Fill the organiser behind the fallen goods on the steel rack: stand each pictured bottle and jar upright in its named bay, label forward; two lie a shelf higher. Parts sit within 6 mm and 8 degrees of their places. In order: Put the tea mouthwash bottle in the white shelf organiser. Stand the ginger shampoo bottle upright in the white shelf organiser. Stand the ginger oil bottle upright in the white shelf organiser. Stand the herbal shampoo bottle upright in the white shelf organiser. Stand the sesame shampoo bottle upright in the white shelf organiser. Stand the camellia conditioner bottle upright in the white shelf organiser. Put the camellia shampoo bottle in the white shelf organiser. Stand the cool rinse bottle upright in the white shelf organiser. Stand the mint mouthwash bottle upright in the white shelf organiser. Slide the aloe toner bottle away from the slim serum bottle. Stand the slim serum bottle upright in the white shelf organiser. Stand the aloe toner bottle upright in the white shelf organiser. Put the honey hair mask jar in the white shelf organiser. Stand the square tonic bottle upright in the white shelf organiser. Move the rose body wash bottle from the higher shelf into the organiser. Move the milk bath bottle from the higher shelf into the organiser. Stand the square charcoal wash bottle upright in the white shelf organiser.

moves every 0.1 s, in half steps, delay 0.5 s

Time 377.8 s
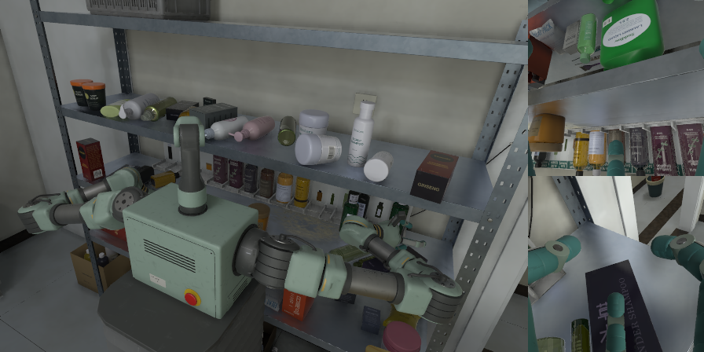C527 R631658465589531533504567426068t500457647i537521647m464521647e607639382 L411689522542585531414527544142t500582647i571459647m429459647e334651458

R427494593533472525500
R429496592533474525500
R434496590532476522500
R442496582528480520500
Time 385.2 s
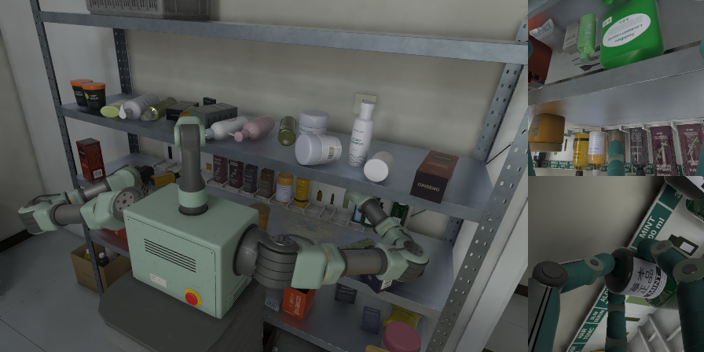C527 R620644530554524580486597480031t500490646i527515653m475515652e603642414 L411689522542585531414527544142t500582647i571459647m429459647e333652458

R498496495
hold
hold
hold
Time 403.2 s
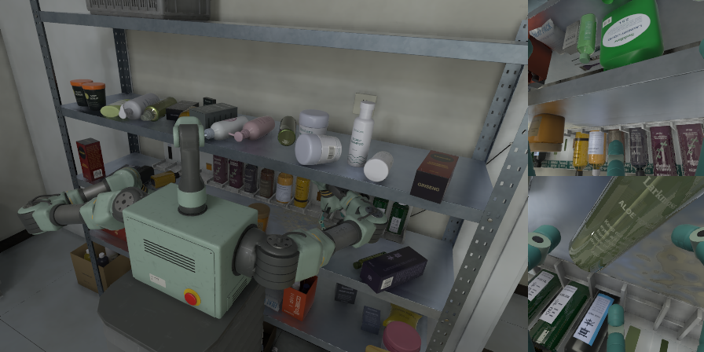C527 R589680513547588502445527579104t500440647i552530647m448530646e587636447 L411689522543585531414527544142t500582647i571459647m429459647e333652458

R588486404479500487500
R583488400480502490500
R578492396479504493500e532484424
R574496395478508495500e527482429
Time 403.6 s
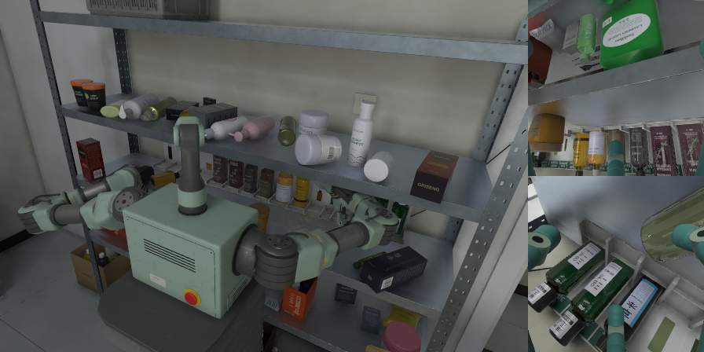C527 R608671505568573505446545571104t500440647i552530647m448530646e595633436 L411689522542585531415527545142t500582647i571459647m429459647e334651458

R567500391479508498500
R557506389478510500500
R546510389480510502500
R538518388481512505500
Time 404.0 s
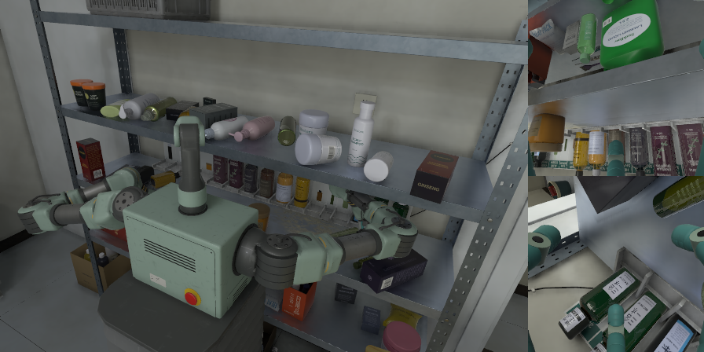C527 R622669491573568498450556565104t500440647i552530647m448530646e601632425 L411689522543585531414527544142t500582647i571459647m429459647e334652458

R529530384484512508500
R521538383483514510500
R510546383485516511500
R505552385484520513500
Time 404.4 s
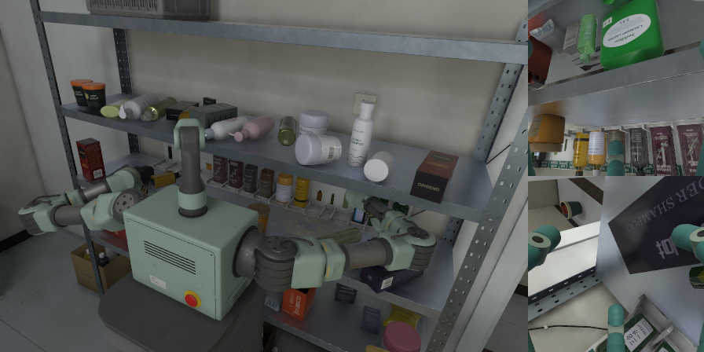C527 R634669471574565486454566559104t500440647i552530647m448530646e605630411 L411689522543585531415527544142t500582647i571459647m429459647e333652459

R500556385484522513500
R499560387482524512500
R500562392483524510500
R503562395483526510500
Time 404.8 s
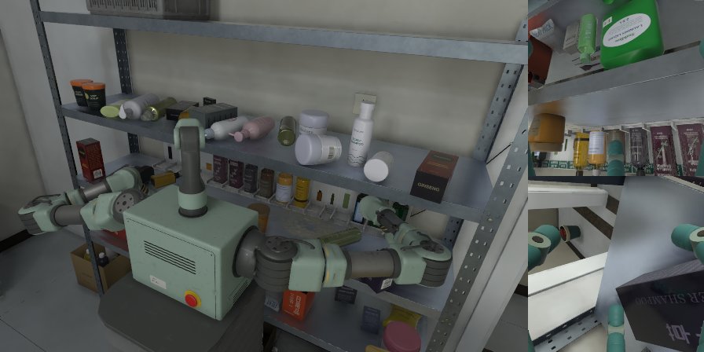C527 R640674451570566473455570555104t500440647i552530647m448530646e608630397 L411689522542585531415527545142t500582647i571459647m429459647e333652459

R507564401482528508500
R511566405481528505500
R519570408481528503500
R526570407484526502500
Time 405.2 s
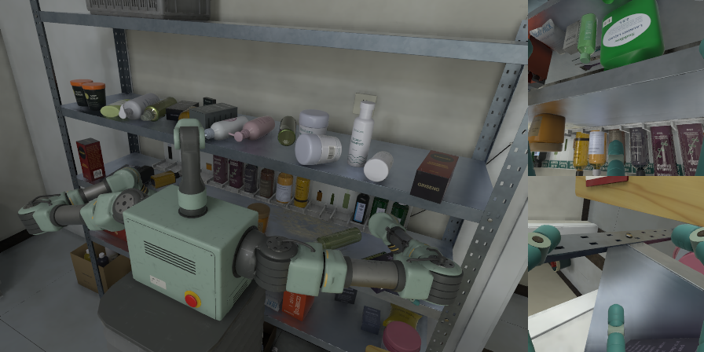C527 R640684430561567458456573553104t500440647i552530647m448530646e608632385 L411689522542585531414527545142t500582647i571459647m429459647e333652459

R533570405486526498500
R537568401486524496500
R541566398490522494500
R543562397492520492500
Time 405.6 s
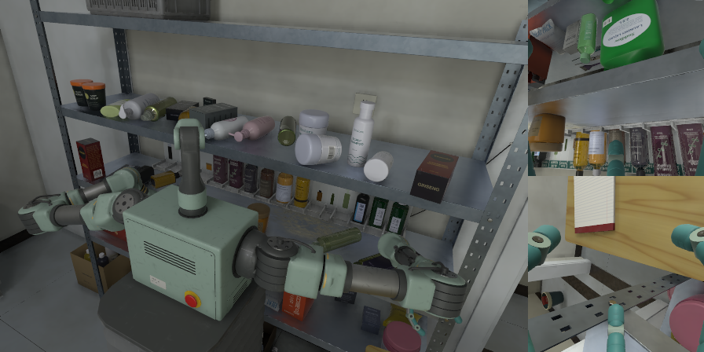C527 R641698409547563439463577551104t500440647i552530647m448530646e607636379 L411689521542585531414527545142t500582647i571459647m429459647e333652459

R545554393495518491500
R547546392498516490500
R547534392498514488500
R545524402500512489500
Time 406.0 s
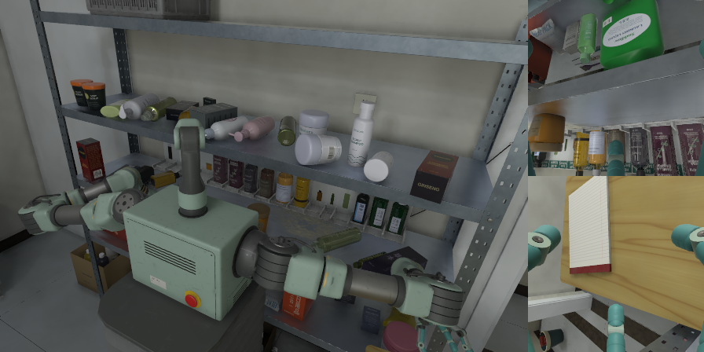C527 R646709394538557427470582549104t500440647i552530647m448530646e606640378 L411689522542585531414527545142t500582647i571459647m429459647e333652459

R534514423
R521506450502504496500
R509500473
hold
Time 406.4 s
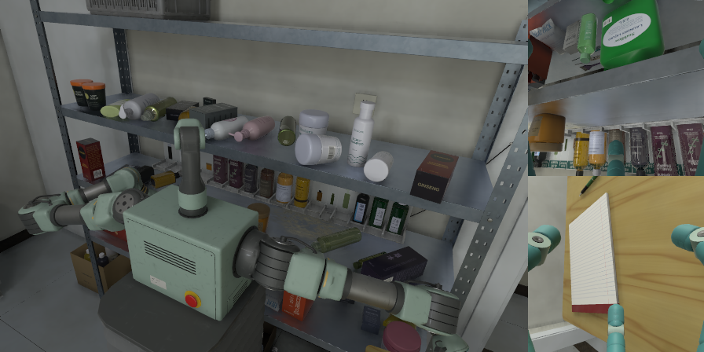C527 R654720375531552421480585549104t500440647i552530647m448530646e605645376 L411689522542585531414527545142t500582647i571459647m429459647e333652459

hold
hold
hold
hold
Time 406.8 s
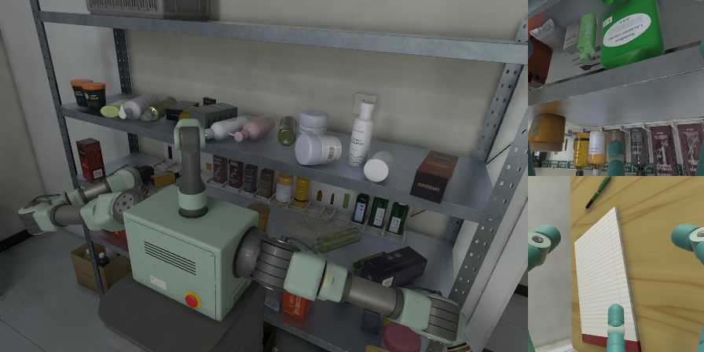C527 R661724359529551419487586550104t500440647i552530647m448530646e604647373 L411689521542585531414526545142t500582647i571459647m429459647e333652459

R497498501
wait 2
B500504500
B500515500
B500530499
B500544499
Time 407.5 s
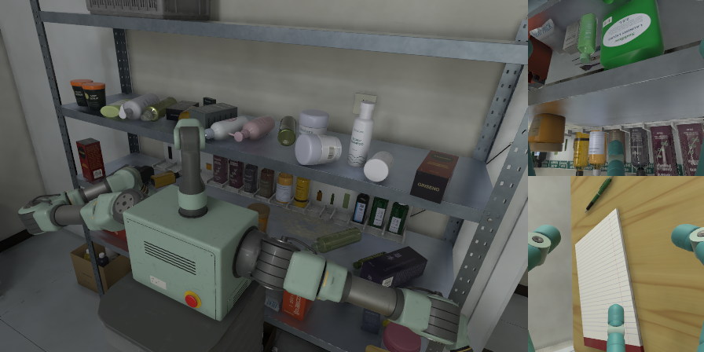C527 R662724359529551419488586550104t500440647i552530647m448530646e604647373 L411689521542585531414526545142t500582647i571459647m429459647e333652459

B500551499
B500551499
B500544499
R507508494 B500532499
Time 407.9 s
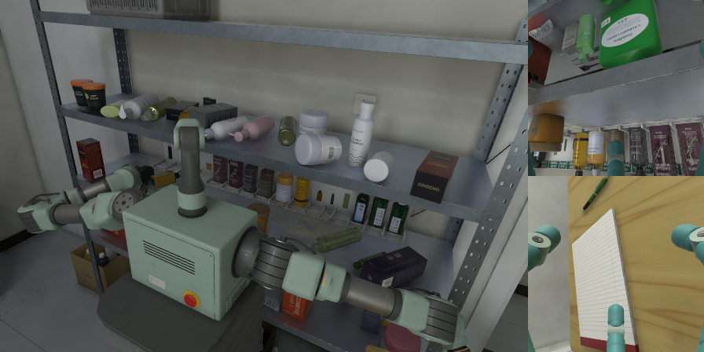C527 R659726360529551419487586550104t500440647i552530647m448530646e602647374 L409688522542585531414526545142t500582647i571459647m429459647e331652460

B500516499
hold
hold
hold
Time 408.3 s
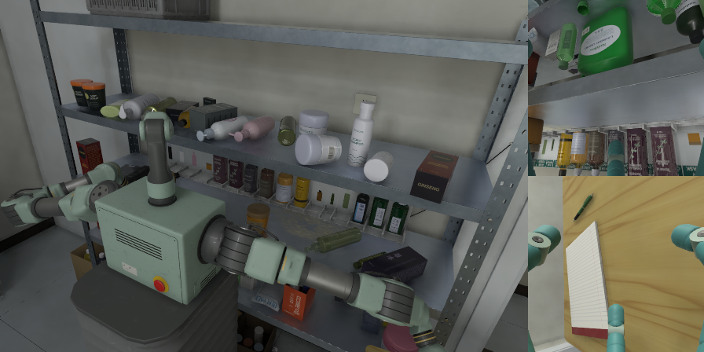C527 R635722371529551419488586549104t500440647i552530647m448530646e580647385 L385690535543585530415527545142t500582647i571459647m429459647e309652471

hold
R490488504501500498500
R492490503
hold
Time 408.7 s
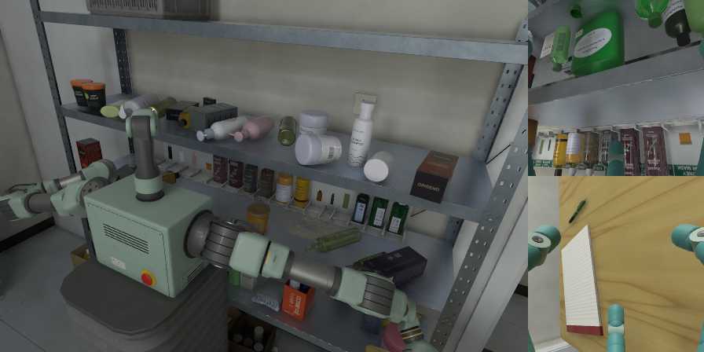C527 R633724372529551419488586550104t500440647i552530647m448530646e576647387 L384689536543585531415527545142t500582647i571459647m429459647e305652474

hold
hold
hold
hold
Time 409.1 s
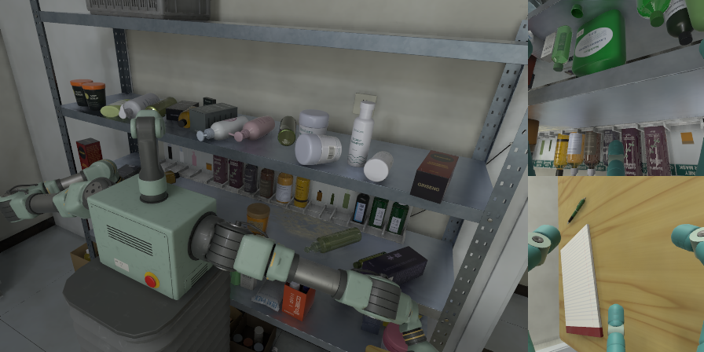C527 R633724372529551419488586550104t500440647i552530647m448530646e576647386 L384689536543585531415527545142t500582647i571459647m429459647e306652473

R498488506t500503500i499500500m502499500e500494511 Le500490500
R499476517t500512500i492496500m509495500
R504452538501502503500t500513500i490495500m511494500
R507434557t500509500i490494500m511494500
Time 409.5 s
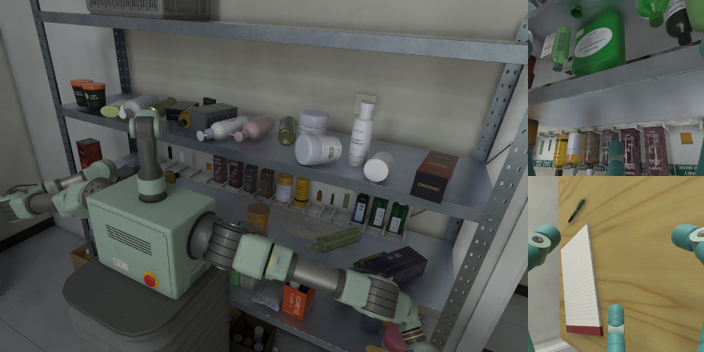C527 R633724372529551419488586550104t500440647i552530647m448530646e576647386 L384689536543585531415526545142t500582647i571459647m429459647e306652474

R509418573500504504500t500504500i490494500m510494500
R508408579500502504500t500502500i490494500m510494500
R506406585t500510500i490494500m510494500
R502406588501496503500t500512500i495497500m504497500
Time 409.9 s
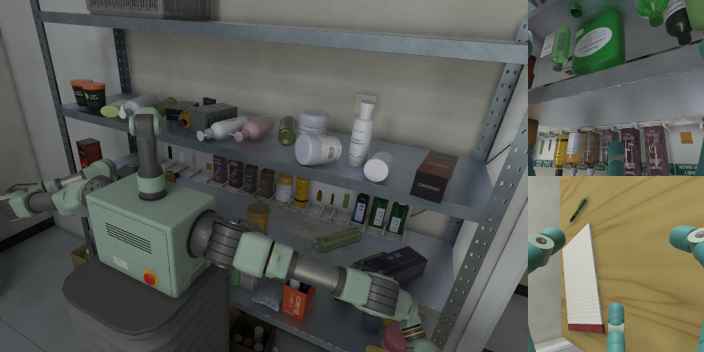C527 R633722374529551419488586550093t500447647i548528647m453527646e576645387 L384689536543585531415526545142t500582647i571459647m429459647e306651473

R502412594501494503500t500506500i495497500m504498500
R500418598499490502500t500502500i499499500m501500500
R503424603497488501500t500506498i490494497m509495497
R501430607498486499500t500503500i498499500m501499500
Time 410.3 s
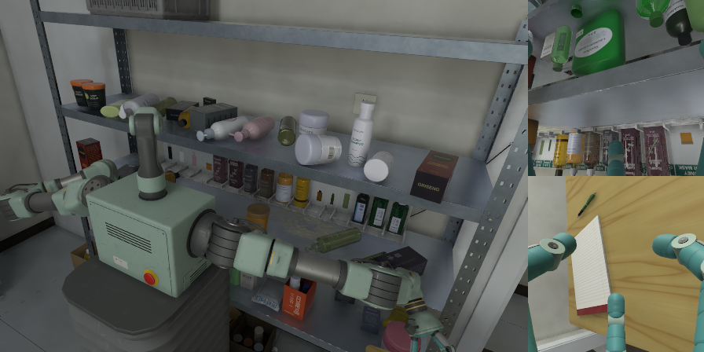C527 R635708387526553419487585551070t500454647i536521647m465520647e577642390 L384689536543585531415526545142t500582647i571459647m429459647e306651473

R502436609499486497500t500506499i492495498m508495498
R501440611499484497500t500499501i503502501m497502501
R501446613497482497500
R499450617497482497500
